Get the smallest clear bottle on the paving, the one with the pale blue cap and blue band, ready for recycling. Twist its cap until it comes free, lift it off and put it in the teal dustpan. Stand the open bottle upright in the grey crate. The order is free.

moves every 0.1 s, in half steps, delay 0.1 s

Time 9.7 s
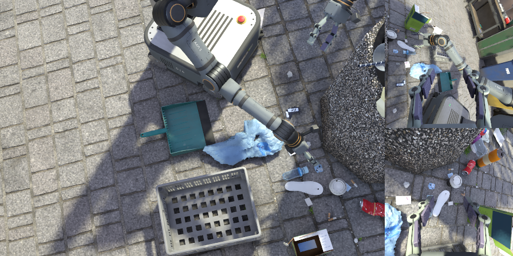C570 R555957366551583477529459414065e466896432 L559868444447550431431427500062e535886521

R500552500e504552498 L500554503e503554500
R500554500e504554498 L500556503e502556501
R499556502e503554500 L499558502e500556500
R499552502e503554500 L499554502e500554500
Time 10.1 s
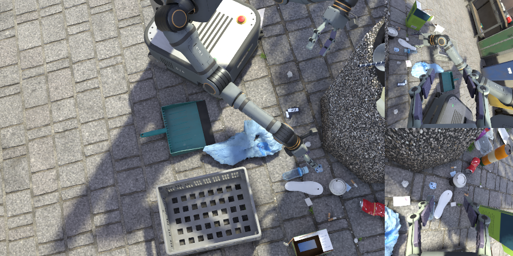C570 R555966366551583477529459414065e466904432 L559878444447550431431427500062e535895521

R499550502e503554500 L499550502e501552498
R499552502e503554500 L499554502e501554498
R499554502e503554500 L499554502e503554500
R499552502e503554500 L499554502e503554500
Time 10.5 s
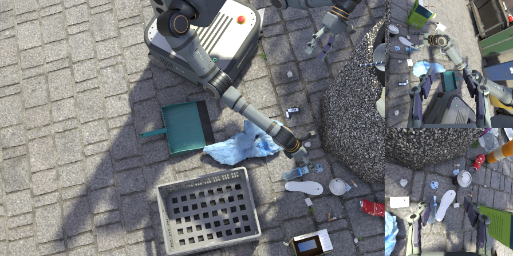C570 R555975366551583477529459414065e466914432 L559887444447550431431427500062e535905521

R499552502e503552500 L500554503e503554500
R500550500e503552500 L500550503e503552500
R500552500e503552500 L500552503e503552500
R500552500e503554500 L499554502e501554498
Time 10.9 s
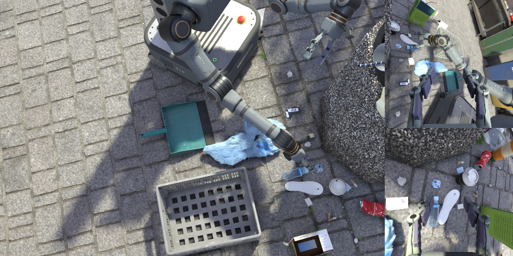C570 R555984366551583477529459414065e466923432 L559896444447550431431427500062e535914521

R499552502e503554500 L499554502e501554498
R499550502e503554500 L499552502e501552498
R499542502e500554500 L499544502e504548498
R500534500e500548500 L499534502e505540497
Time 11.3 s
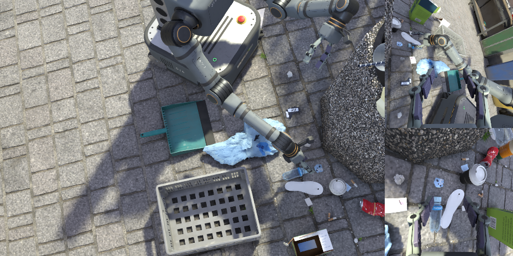C570 R555993366551583477529459414065e466932432 L559904444447550431431427500062e535923521

R500522500e500536500 L500524500e504528498
R499512502
hold
hold
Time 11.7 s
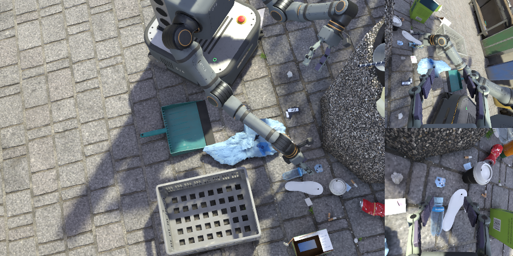C570 R555997366551583477529459414065e466939432 L559908444447550431431427500062e536928521

hold
R496516502500502500478
R495532503500504500500
R488556505500508500500
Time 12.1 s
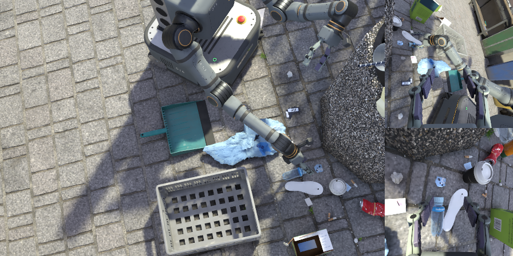C570 R555998366551583477529459414065e466939432 L559908444447550431431427500062e536928521

R486568504502512501500
R490572502
R498562499500506500500
R504546498
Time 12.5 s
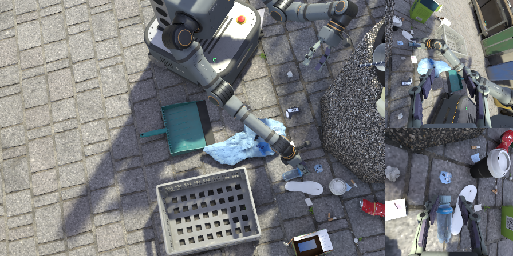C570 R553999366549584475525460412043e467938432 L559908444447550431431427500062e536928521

R504530498
R503516500
R502506501500500500477
R500504503
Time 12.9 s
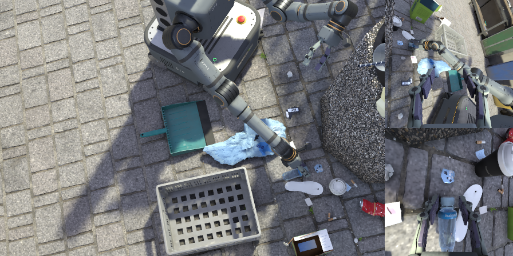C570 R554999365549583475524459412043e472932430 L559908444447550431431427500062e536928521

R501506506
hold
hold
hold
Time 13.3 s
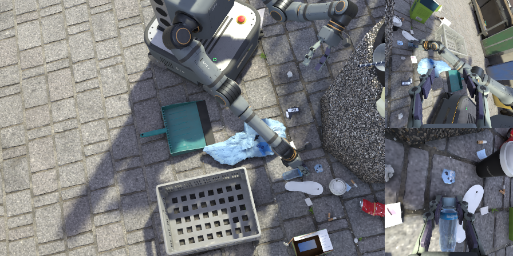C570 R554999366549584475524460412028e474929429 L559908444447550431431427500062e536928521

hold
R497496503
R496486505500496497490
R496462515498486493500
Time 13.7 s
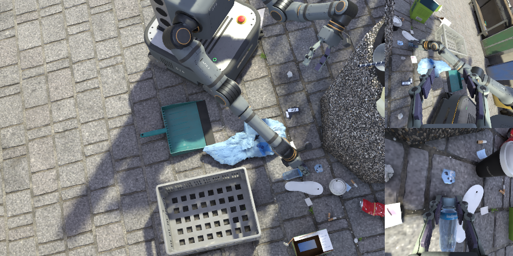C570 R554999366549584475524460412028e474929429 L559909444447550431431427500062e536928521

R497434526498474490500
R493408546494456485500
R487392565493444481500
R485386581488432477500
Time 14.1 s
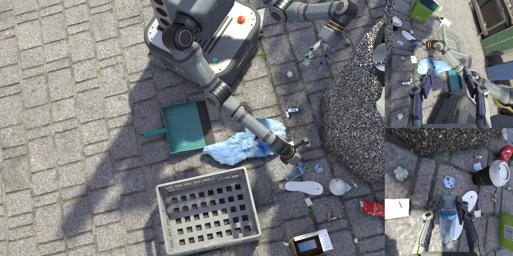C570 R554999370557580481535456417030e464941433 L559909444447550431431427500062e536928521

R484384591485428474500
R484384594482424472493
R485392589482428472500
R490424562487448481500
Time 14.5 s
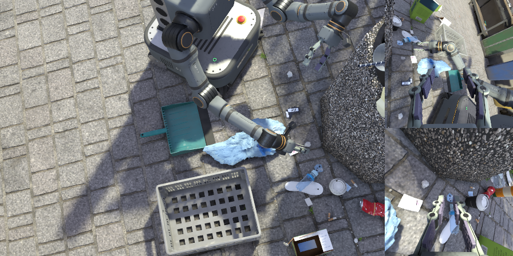C570 R551987384571571499556444439019e450949436 L559909444447550431431427500062e536928521

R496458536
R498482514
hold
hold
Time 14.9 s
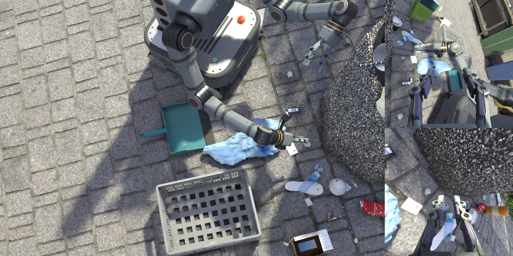C570 R550980390574567509562438452020e445950435 L559909444447550431431427500062e536928521

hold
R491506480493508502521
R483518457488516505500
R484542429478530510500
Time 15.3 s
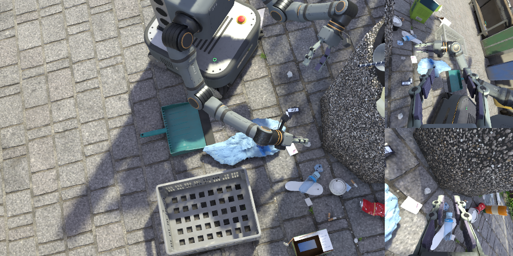C570 R550981388574567507561437452020e444950435 L559909444447550431431427500062e536928521

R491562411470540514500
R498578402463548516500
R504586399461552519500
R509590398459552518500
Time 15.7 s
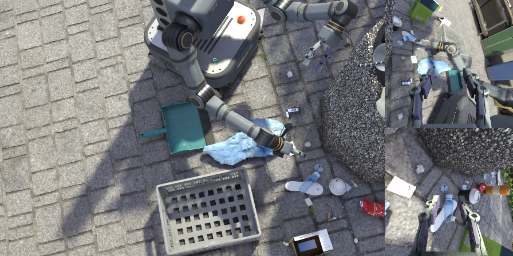C570 R548991374567571481556434449041e446950436 L559909444447550431431427500062e536928521

R514590408462548518500
R517572433468536513500
R515550460480522509500
R510526482
